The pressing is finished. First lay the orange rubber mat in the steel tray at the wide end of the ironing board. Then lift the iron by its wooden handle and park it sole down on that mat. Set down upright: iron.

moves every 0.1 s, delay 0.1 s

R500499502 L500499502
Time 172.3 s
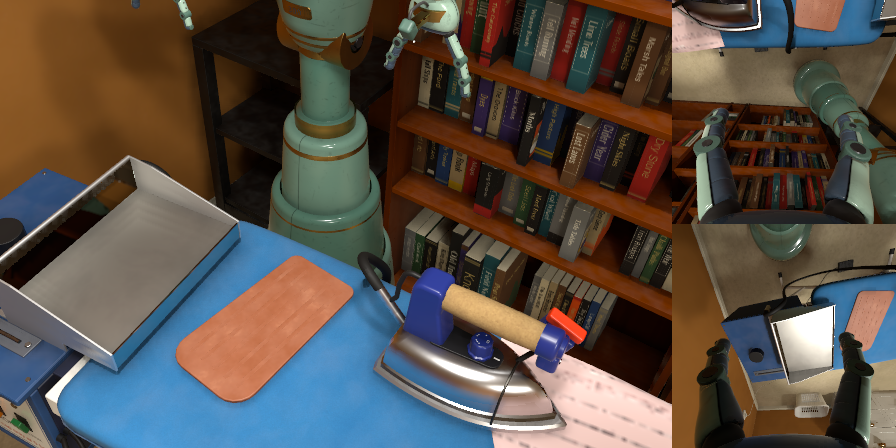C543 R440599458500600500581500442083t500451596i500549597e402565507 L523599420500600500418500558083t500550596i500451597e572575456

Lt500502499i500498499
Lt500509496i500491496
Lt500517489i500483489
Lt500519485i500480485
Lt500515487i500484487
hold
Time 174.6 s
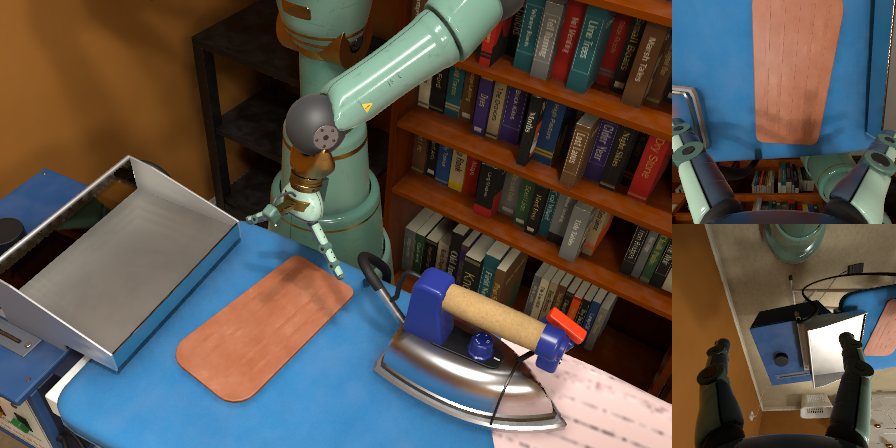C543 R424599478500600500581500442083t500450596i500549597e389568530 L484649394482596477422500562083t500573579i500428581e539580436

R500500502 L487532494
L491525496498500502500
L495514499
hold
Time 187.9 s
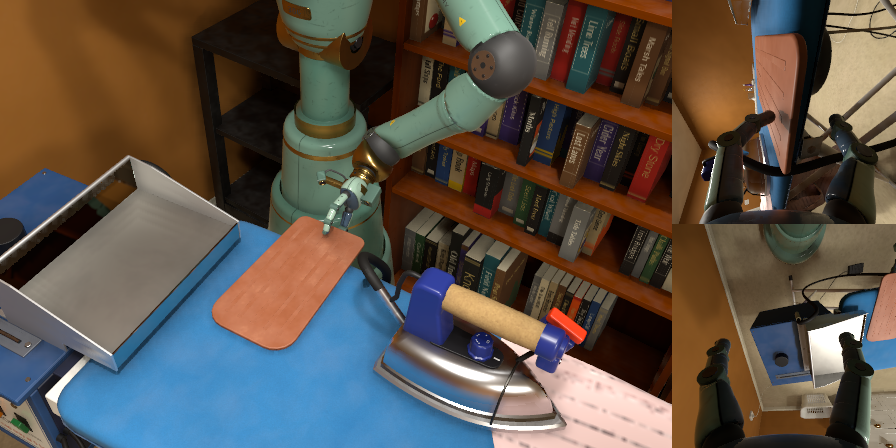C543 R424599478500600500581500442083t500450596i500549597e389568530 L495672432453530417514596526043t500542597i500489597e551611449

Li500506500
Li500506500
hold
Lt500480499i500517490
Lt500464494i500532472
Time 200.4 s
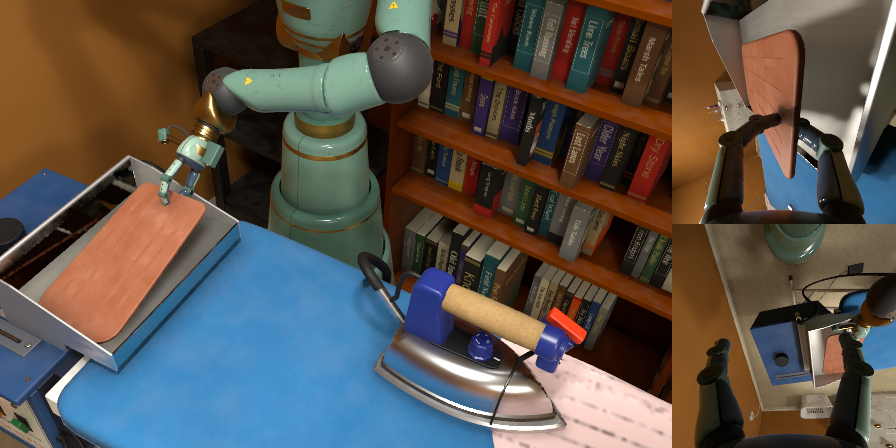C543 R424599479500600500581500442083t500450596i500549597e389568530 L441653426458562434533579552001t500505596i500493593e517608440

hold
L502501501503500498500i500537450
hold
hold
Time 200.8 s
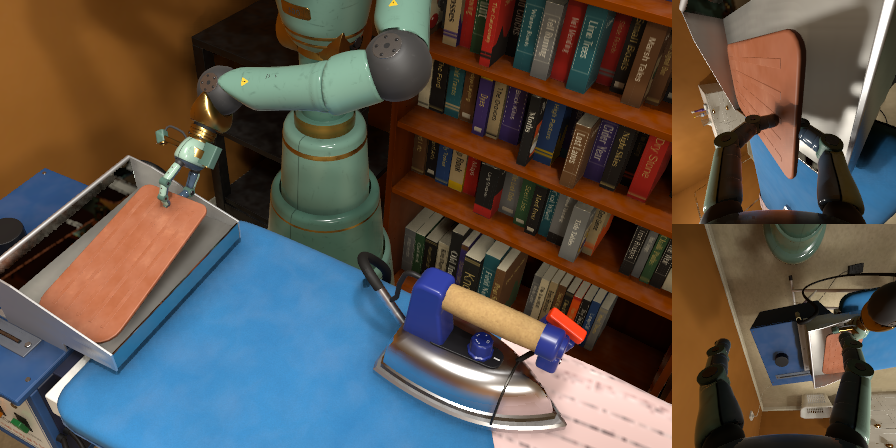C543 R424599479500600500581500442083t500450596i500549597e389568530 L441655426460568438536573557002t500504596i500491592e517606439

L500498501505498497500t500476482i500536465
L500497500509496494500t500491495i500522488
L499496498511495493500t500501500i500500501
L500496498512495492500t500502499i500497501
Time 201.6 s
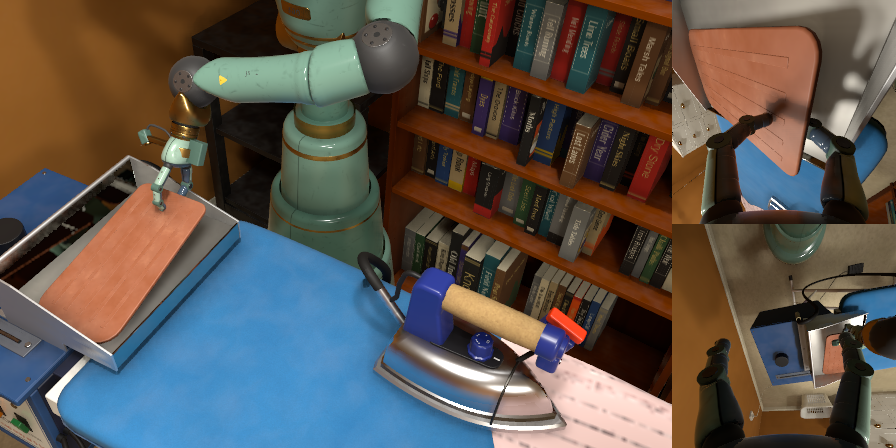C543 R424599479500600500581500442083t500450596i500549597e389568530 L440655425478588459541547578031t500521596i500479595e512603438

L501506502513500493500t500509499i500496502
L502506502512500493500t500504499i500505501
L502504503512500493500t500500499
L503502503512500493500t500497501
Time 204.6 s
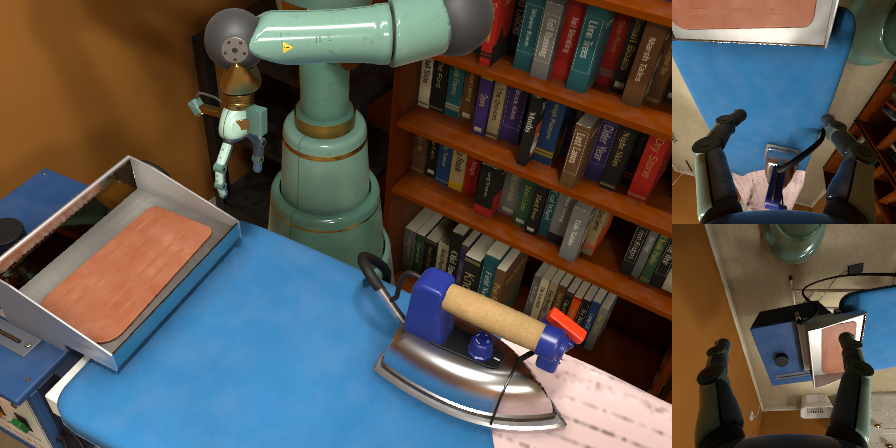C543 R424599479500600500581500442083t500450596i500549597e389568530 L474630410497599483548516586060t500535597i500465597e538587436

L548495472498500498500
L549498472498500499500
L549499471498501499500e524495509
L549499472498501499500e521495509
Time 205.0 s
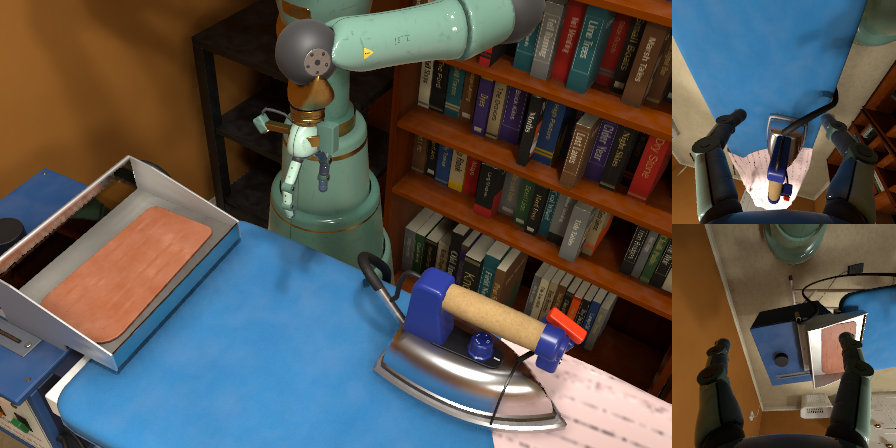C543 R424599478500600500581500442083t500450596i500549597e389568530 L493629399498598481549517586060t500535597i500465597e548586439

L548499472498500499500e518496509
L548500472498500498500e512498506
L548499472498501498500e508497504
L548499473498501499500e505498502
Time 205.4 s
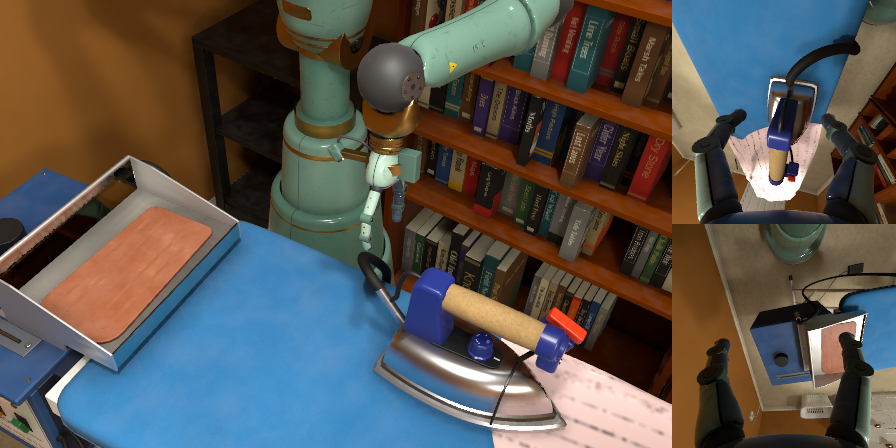C543 R424599478500600500581500442083t500450596i500549597e389568530 L514629387500598479550519585060t500535597i500465597e557584443

L545499474497501499500e502499501
L536499479e497502498
L525498486499500499500
L513499494499500499500
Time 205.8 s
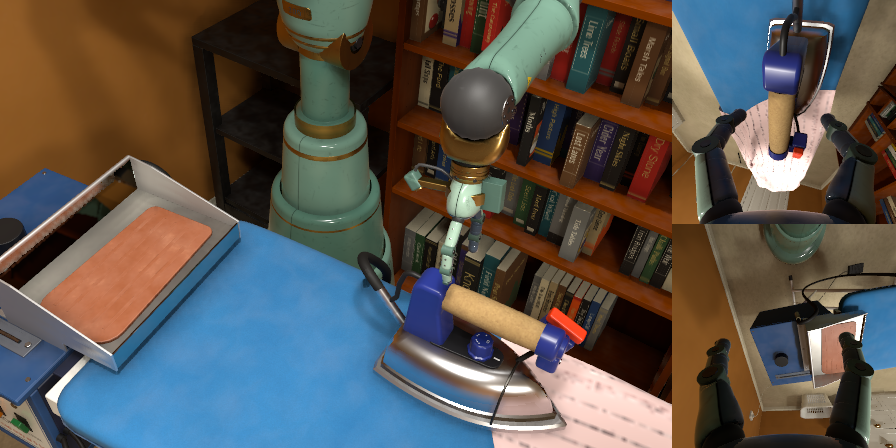C543 R424599478500600500581500442083t500450596i500549597e389568530 L533629376501597476551520583060t500535597i500465597e558583444

hold
hold
hold
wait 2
L499498503
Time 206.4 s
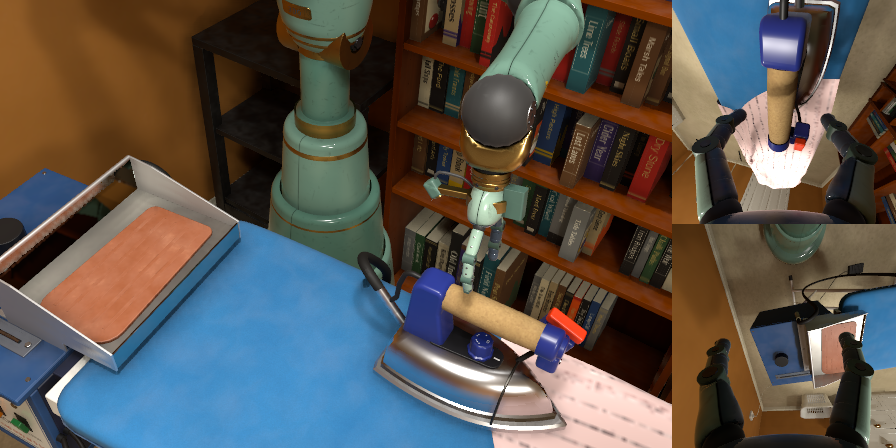C543 R424599478500600500581500442083t500450596i500549597e389568530 L537629374502597475552520583060t500535597i500465597e558584444

L498498503
hold
hold
hold
L500512498t500495500i500504500
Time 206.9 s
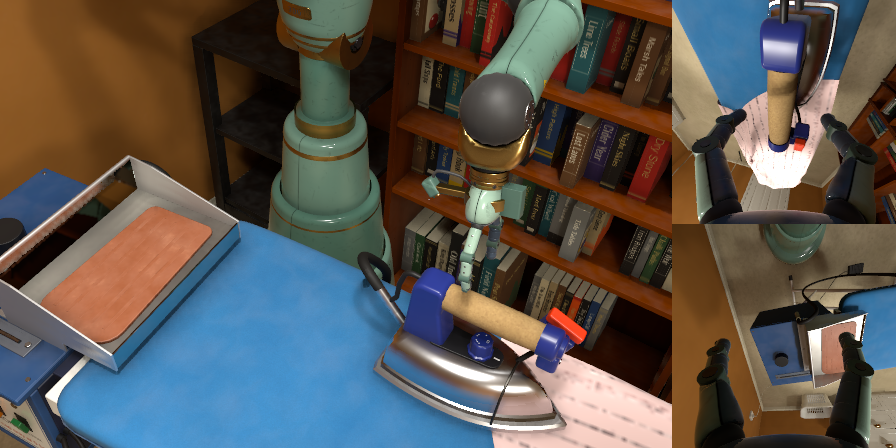C543 R424599478500600500581500442083t500450596i500549597e389568530 L536629374502597475552520583060t500535597i500465597e558584444

L500525495
L500529494
L500526495t500496500i500507500
L500523496t500482497i500528494
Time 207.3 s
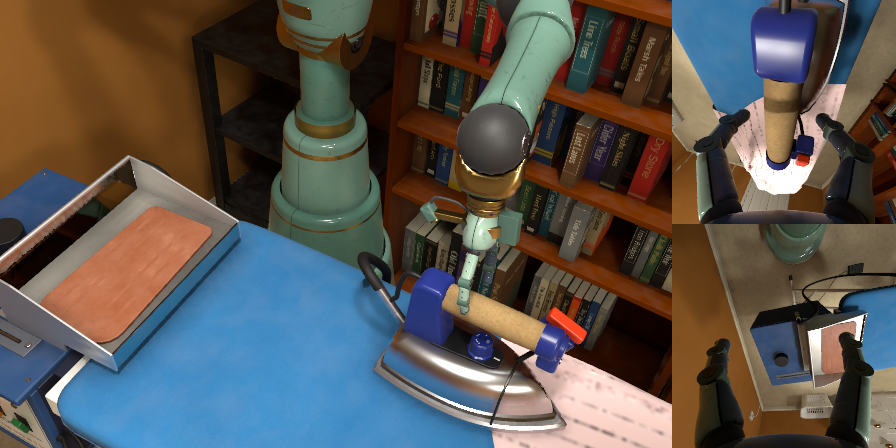C543 R424599478500600500581500442083t500450596i500549597e389568530 L536637372502597475551520583052t500531597i500468597e555587443

L500520496t500497500i500509499
L500512498t500505500i500494500
hold
hold
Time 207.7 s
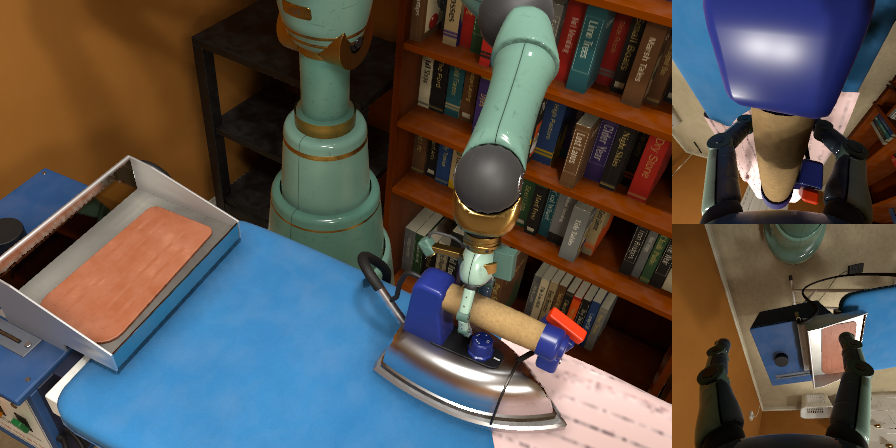C543 R424599478500600500581500442083t500450596i500549597e389568530 L536646369502597475552520583033t500525596i500481596e550591441

Li500495500
Lt500495500i500505500
Li500505500
Lt500495500i500505500
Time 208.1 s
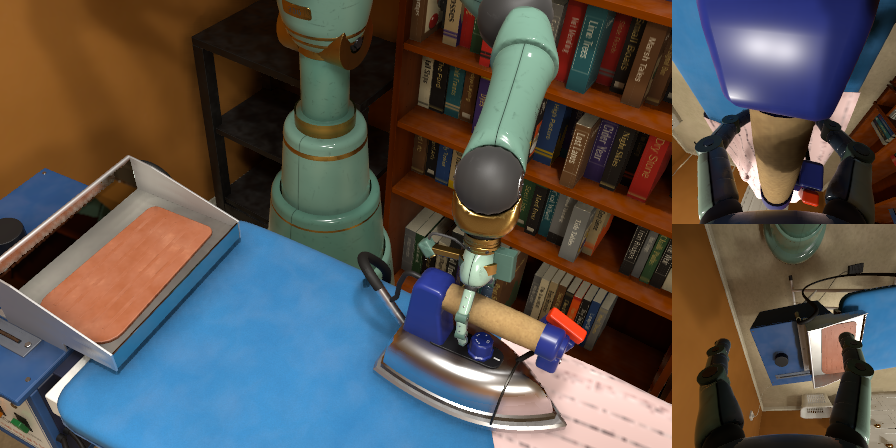C543 R424599478500600500581500442083t500450596i500549597e389568530 L537646370502597475552520583044t500528596i500473597e550591441

Lt500495500i500505500
Lt500495500i500505500
Lt500495500i500505500
Lt500495500i500505500
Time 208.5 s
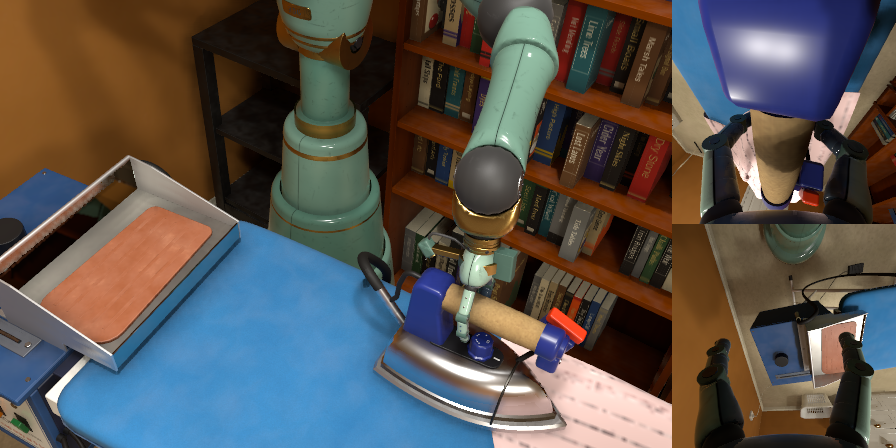C543 R424599478500600500581500442083t500450596i500549597e389568530 L536646369502597475552520583032t500522596i500478597e550591441

Lt500495500i500505500
Lt500495500i500505500
Lt500495500i500505500
Lt500495500i500505500
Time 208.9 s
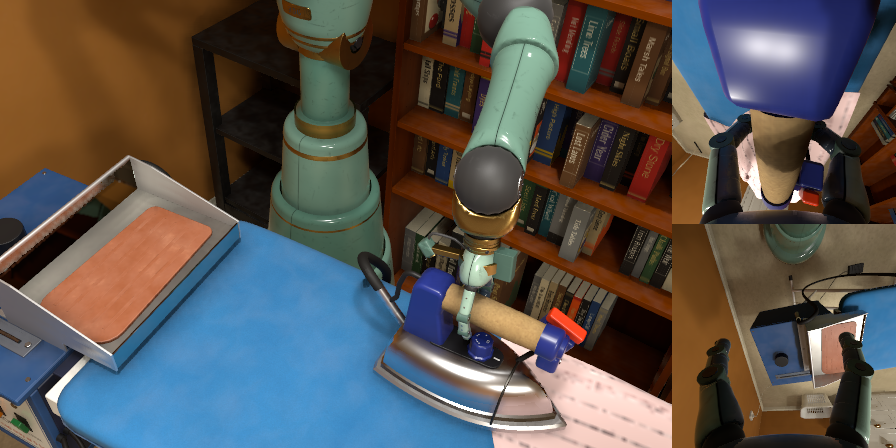C543 R424599478500600500581500442083t500450596i500549597e389568530 L536646369502597475552520583022t500517596i500483597e550591441

Lt500495500i500505500
Lt500495500i500505500
Lt500495500i500505500
Lt500495500i500506500
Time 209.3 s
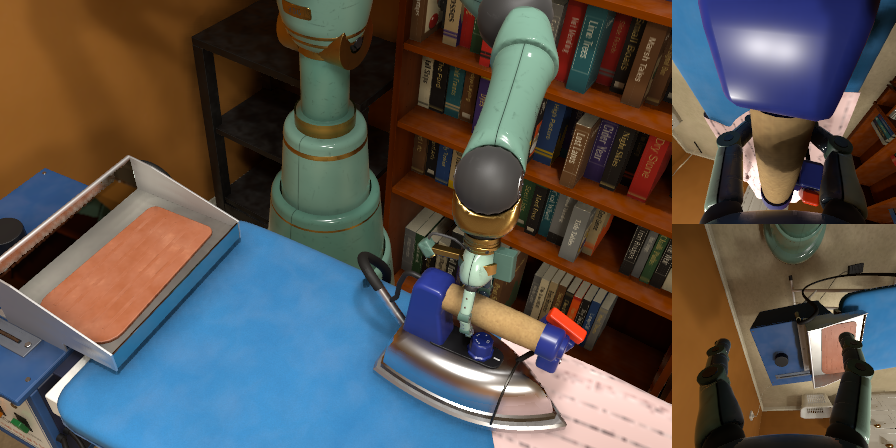C543 R424599478500600500581500442083t500450596i500549597e389568530 L536646369502597475552520583010t500510597i500489597e550591441

Lt500499500i500506500
Lt500501500i500504500
Lt500484491i500522487
Lt500471477i500535465
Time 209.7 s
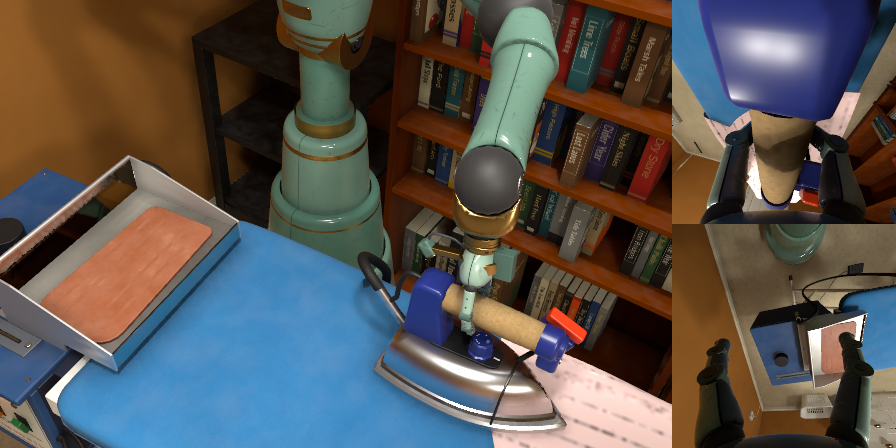C543 R424599478500600500581500442083t500450596i500549597e389568530 L536646369502597475552520583002t500508596i500495597e550591441

Lt500467465i500535448
Lt500470469i500533456
L500497503i500532462
Li500532463
hold
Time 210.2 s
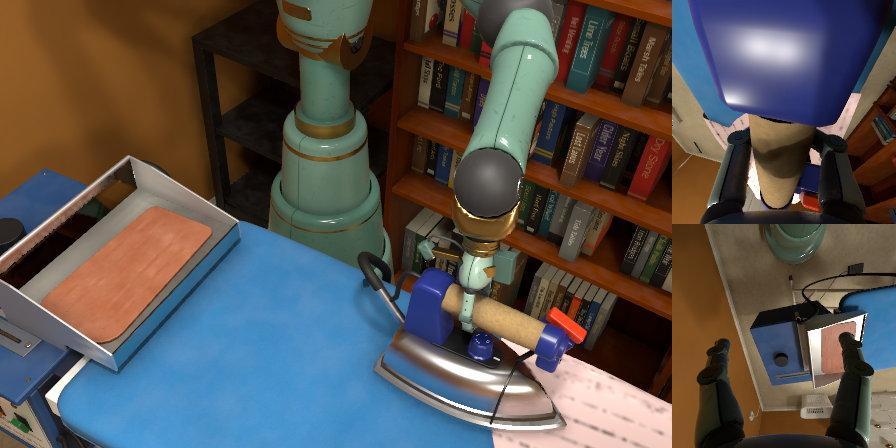C543 R424599478500600500581500442083t500450596i500549597e389568530 L536647369502597475552520583000t500504594i500500592e550591441

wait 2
L492487506500503500500
L483477510500507500500
L474466514499510500500t500470469i500532464
L469452518499512500500t500470470i500531459
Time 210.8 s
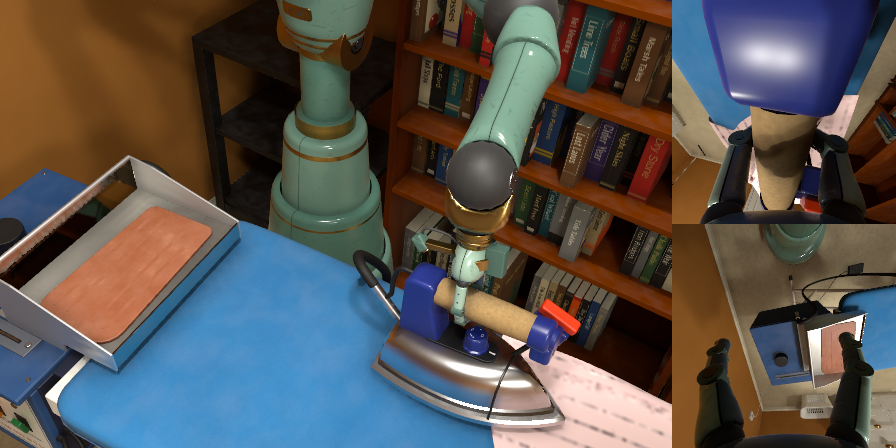C543 R425599478500600500581500442083t500450596i500549597e389568530 L533644371501597476556520581000t500505594i500500592e552589441

L466451520500514500500
L463457520500515500500i500531459
L460467521500516500500e491491494
L458473522500518500500e489492494
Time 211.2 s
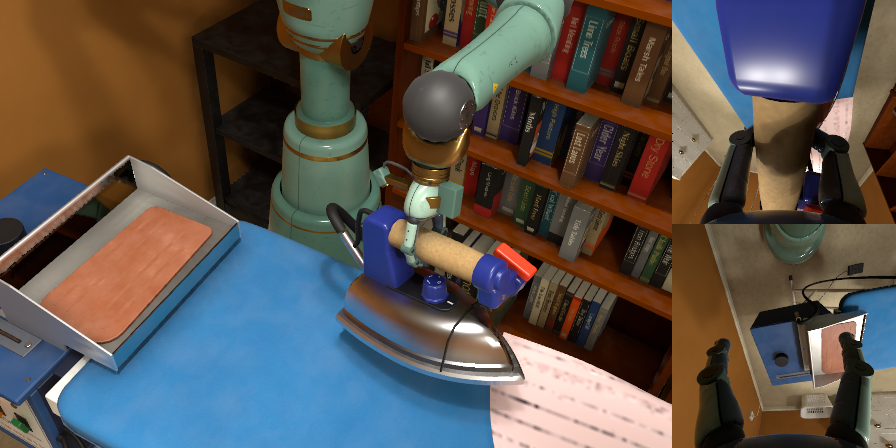C543 R424599479500600500581500442083t500450596i500549597e389568531 L519628377496597475571520568000t500506594i500501592e555584442

L456482523501520500500e485496493
L454489524501521500500e481501492
L454494524500521500500e478503491
L454494523500521500500e477501492
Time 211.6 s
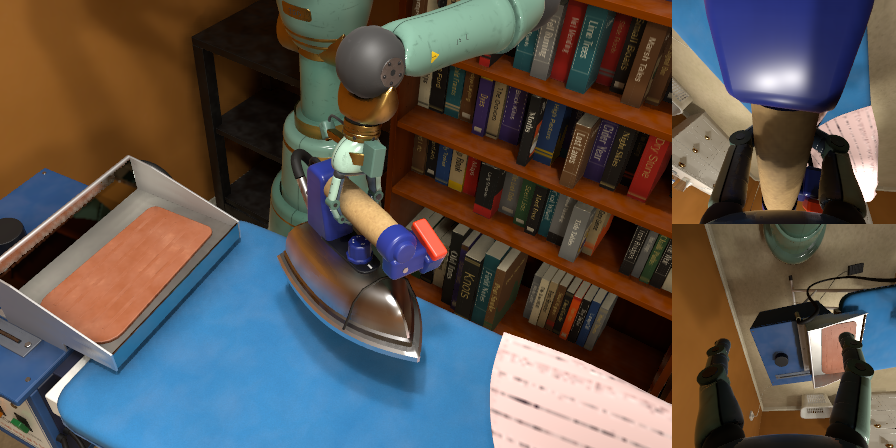C543 R424599478500600500581500442083t500450596i500549597e389568530 L499622386489597478587520545000t500506594i500501592e550583440

L454494523500521500500e473499491
L453493523500520500500e469499491
L453493523500521500500e467499492
L454493523500521500500e466501494
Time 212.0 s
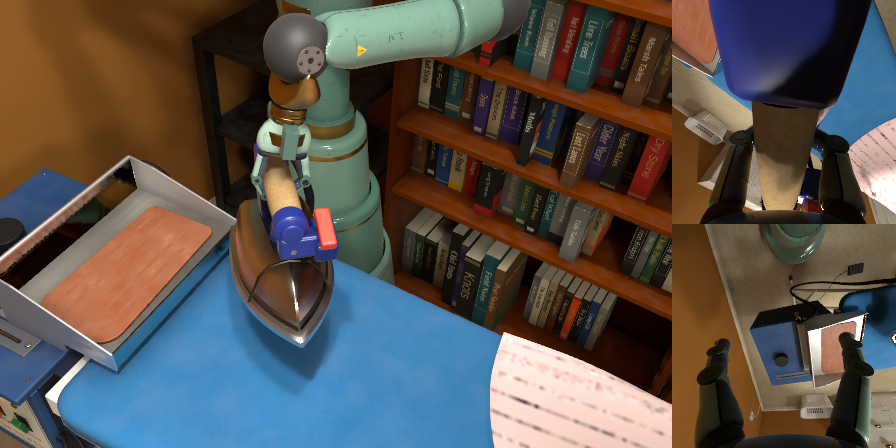C543 R424599478500600500581500442083t500450596i500549597e389568530 L479622394483597482597520516000t500506594i500501592e540584436

L454493522500521500500e461502495
L454494522500521500500e460499497
L454494522500521500500e457498499
L454495521500521500500e455499502
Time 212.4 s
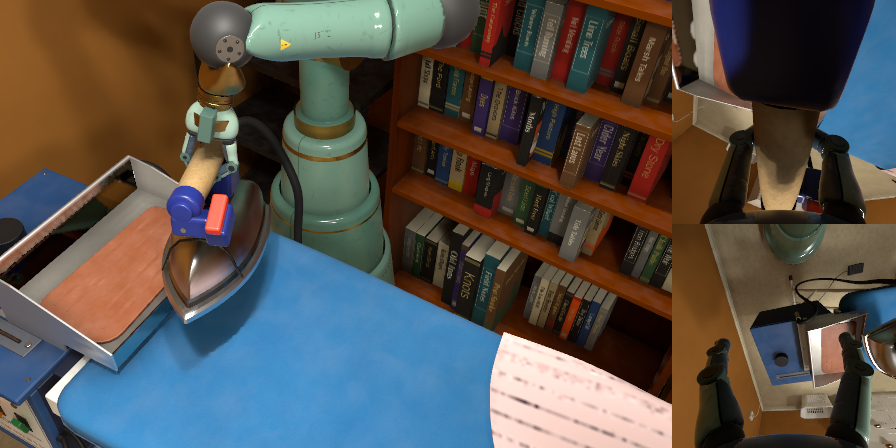C543 R424599478500600500581500442083t500450596i500549597e389568530 L458623402478597488597520485000t500506594i500501592e526584434

L456498521500517500500e455502505
L459502519500513500500e457502508
L468502516500509500500e463501508
L478500512500506500500e471500507
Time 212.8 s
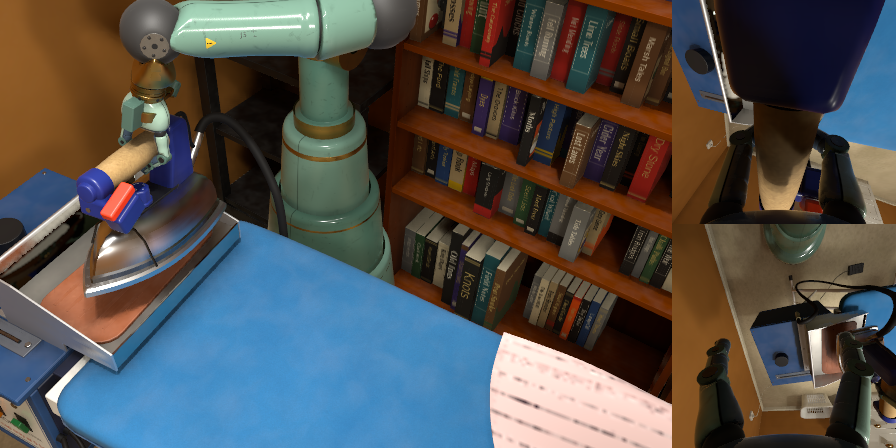C543 R424599478500600500581500442083t500450596i500549597e389568530 L438625409476597494589520460000t500506594i500501592e508586435

L490497507e483500505
Le491497502
hold
hold
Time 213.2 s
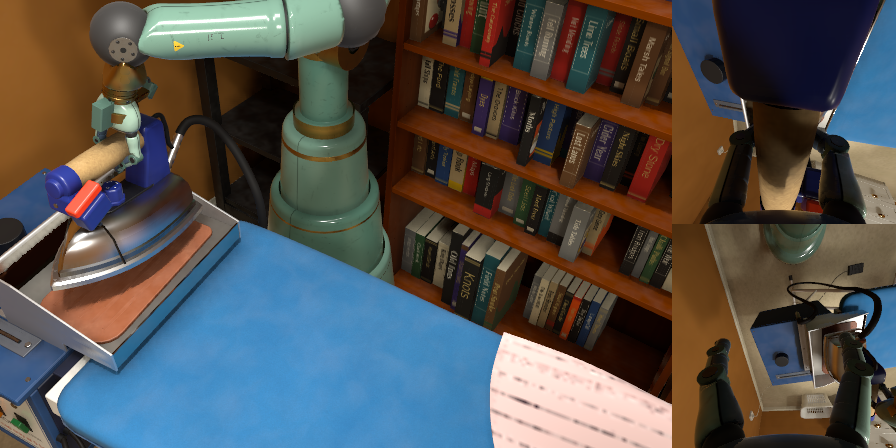C543 R424599479500600500581500442083t500450596i500549597e389568530 L431626412475597496587520455000t500506594i500501592e502586437

hold
hold
hold
hold
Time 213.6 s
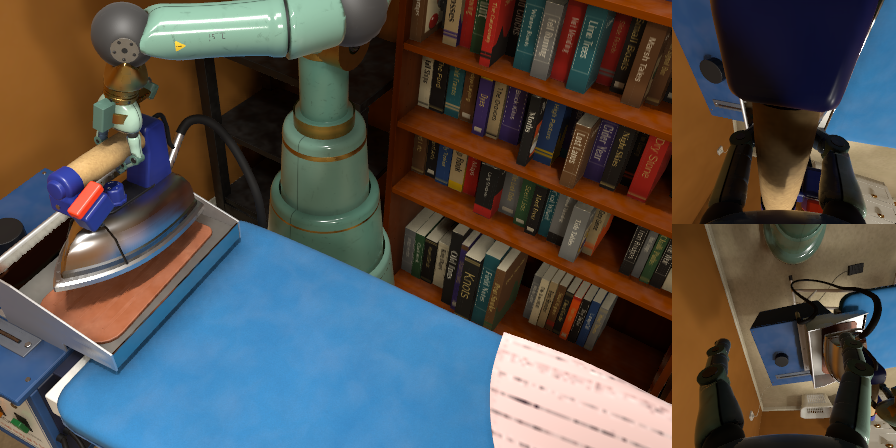C543 R424599478500600500581500442083t500450596i500549597e389568530 L431626412475597496587521456000t500506594i500501592e502586437

hold
hold
hold
L500504500
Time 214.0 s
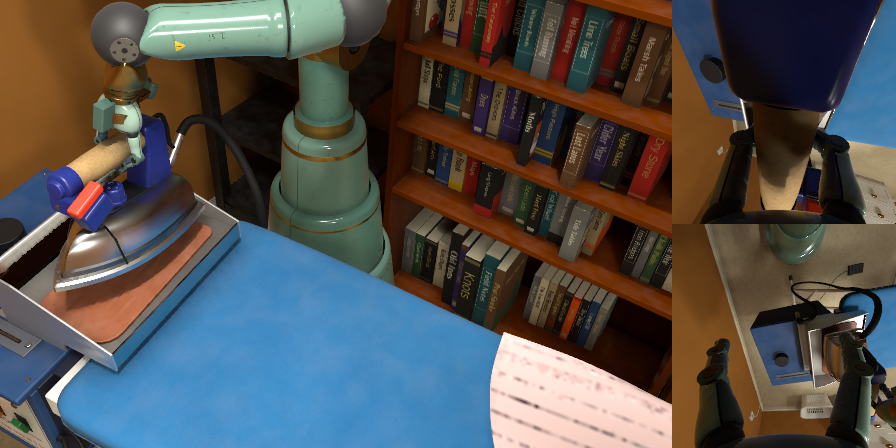C543 R424599478500600500581500442083t500450596i500549597e389568530 L432626412475597496587521456000t500506594i500501592e502586437

L498514498500499500500
L499517499
L500512500
L501508501
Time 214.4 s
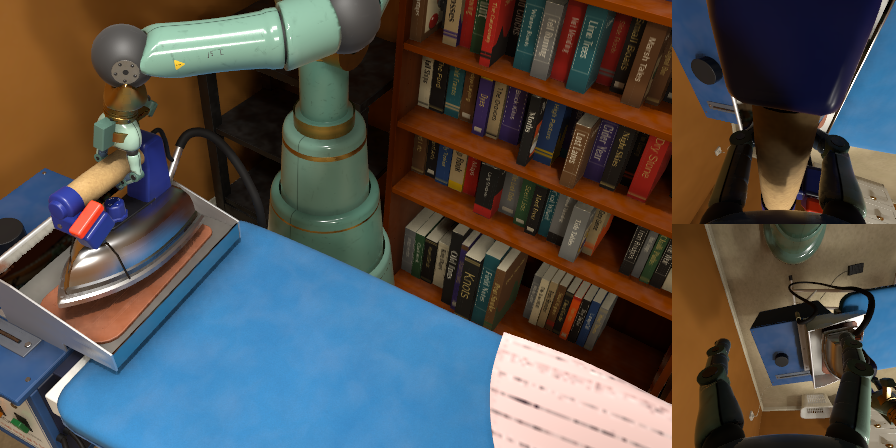C543 R424599478500600500581500442083t500450596i500549597e389568530 L430633411475597496588521456000t500506594i500501592e500589438

L501504501
L502504501499500499500
L502504501
L503501501
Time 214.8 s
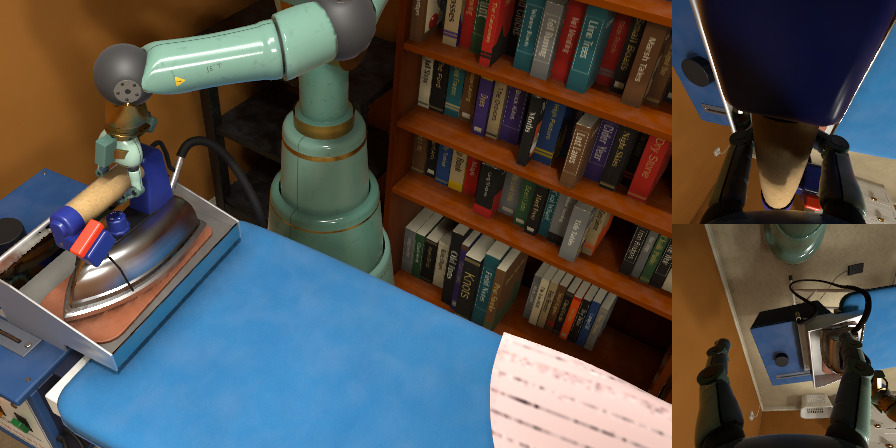C543 R424599479500600500581500442083t500450596i500549597e389568530 L430638410475597495588520456000t500506594i500501592e499592438

L503500501t500470471
L503500501
hold
hold
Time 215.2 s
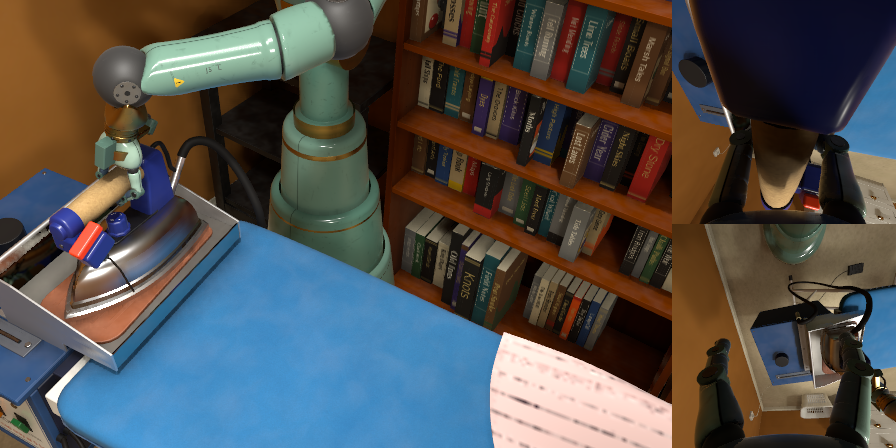C543 R424599479500600500581500442083t500450596i500549597e389568530 L430638410476597495588520456000t500505594i500501592e499592439

L503504501t500479485i500524478
L503503501t500496498i500506497
L503500501t500502500i500499500
L503498501t500504500i500497500
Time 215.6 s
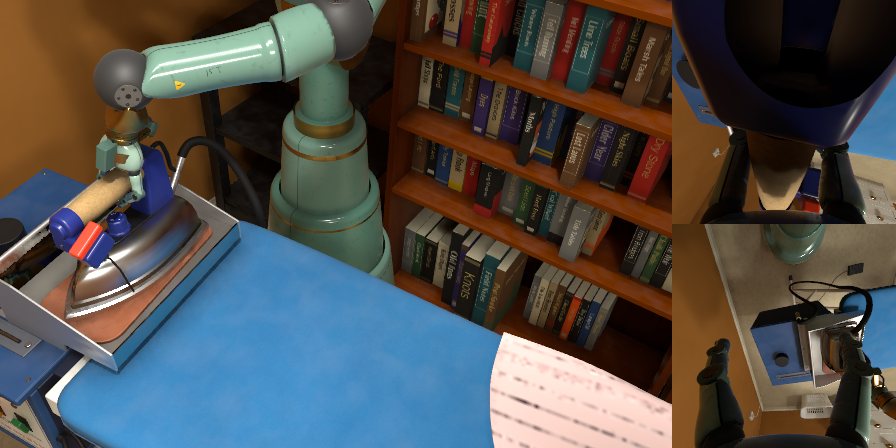C543 R424599479500600500581500442083t500450596i500549597e389568530 L430639410476597495588520456000t500506594i500500593e498592439

L503497501t500508500i500490501
Lt500520502i500473503
L502497501i500468502
L502497502t500513501i500479502
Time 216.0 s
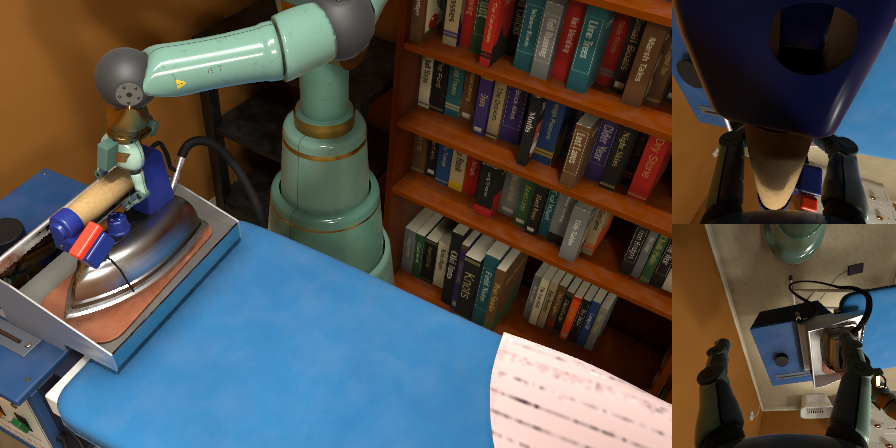C543 R424599479500600500581500442083t500450596i500549597e389568530 L430639410476597495588520456025t500520596i500484595e499592439

L502497502t500506500i500492501
L502496501
L504487501
L506478502
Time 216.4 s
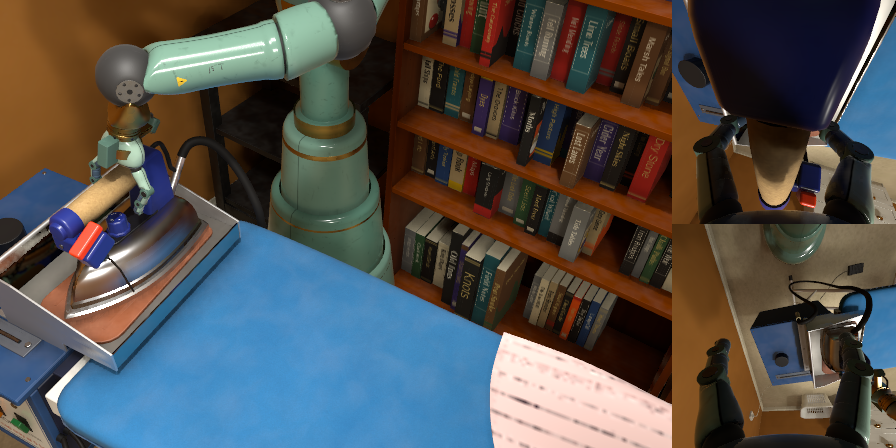C543 R424599479500600500581500442083t500450596i500549597e389568530 L431637410476597495588520456048t500529596i500470597e500591438

L508473503
L510471504e509484495
L511471506
L514471508
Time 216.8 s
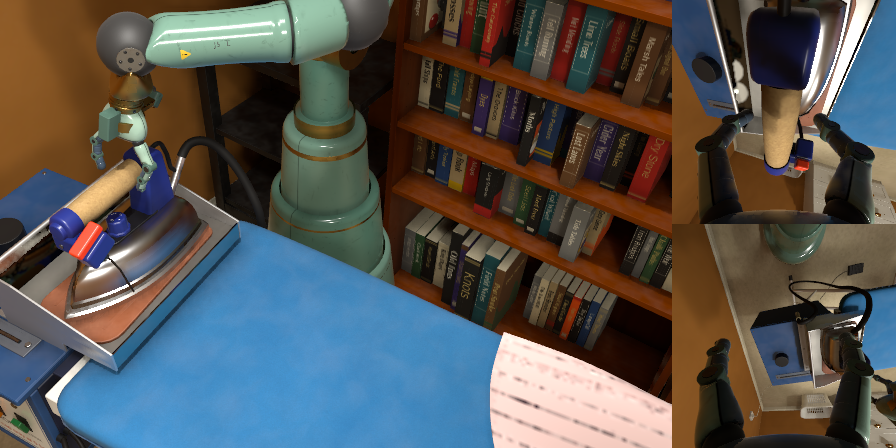C543 R424599479500600500581500442083t500450596i500549597e389568530 L434626411476597495588520456048t500529596i500471597e505585436

L519470512
L523470516
L522476515
L516482512
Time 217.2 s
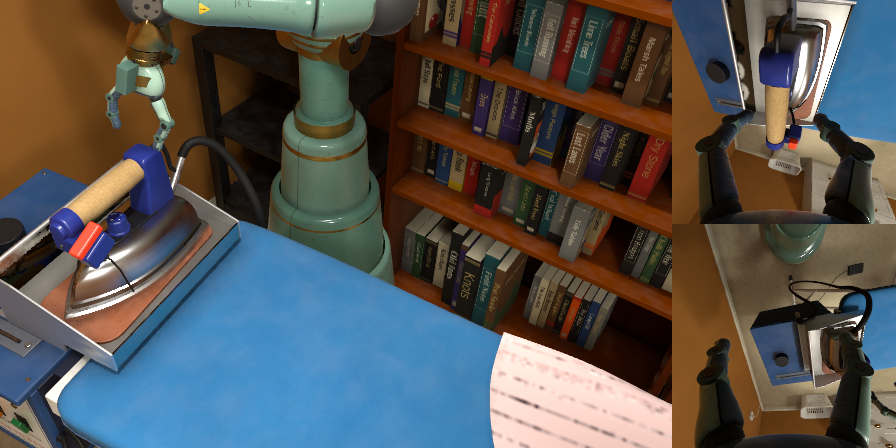C543 R424599479500600500581500442083t500450596i500549597e389568530 L441615416476597495588520456048t500529596i500471597e512581434

L508490507
hold
L501499501
hold
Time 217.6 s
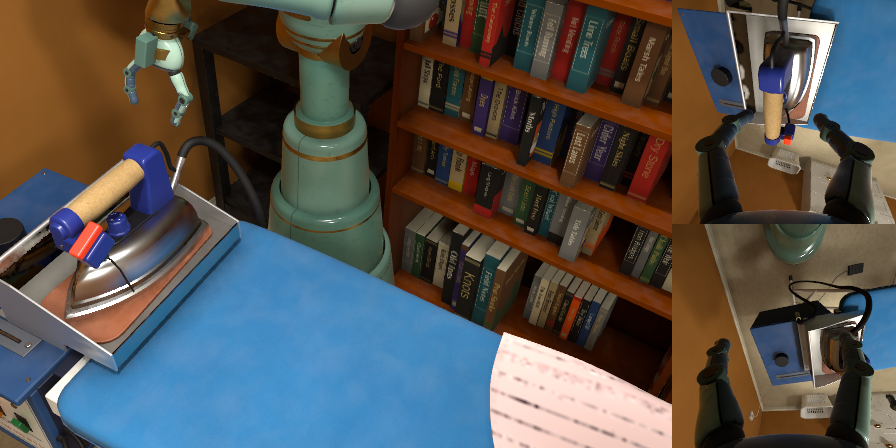C543 R424599479500600500581500442083t500450596i500549597e389568530 L445610419476597495588520456048t500529596i500471597e516579434

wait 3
L502500501
hold
hold
L501499501
